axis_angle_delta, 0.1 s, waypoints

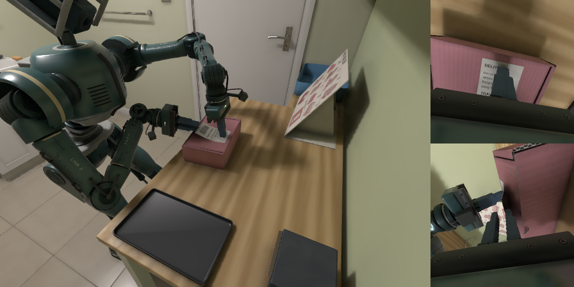R 417 17 99, 98 8 -18, -18 3 -98, 13. L 519 15 84, 15 -1 -99, -10 -99 0, 0. Base. Camera 643 -589 509, -20 77 -61, 97 23 -2

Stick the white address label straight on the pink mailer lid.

right position: -1.3 -0.4 0.7; rotation: 0.30 0.89 -0.34 0.1; gripper: 2.4
left position: 0.0 0.0 -0.5; rotation: 0.19 0.97 -0.13 0.2
base: 0.0 0.0 0.0
